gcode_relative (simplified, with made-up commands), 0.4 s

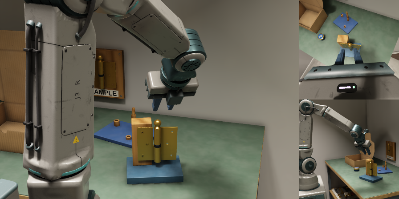R 508 2 1087, 48 40 -78, 60 -80 -4, 27. Base. Camera -394 -332 1494, 86 35 -38, 37 -93 -1

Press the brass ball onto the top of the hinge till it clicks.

G91 G1 X-7.9 Y-6.2 Z14.2
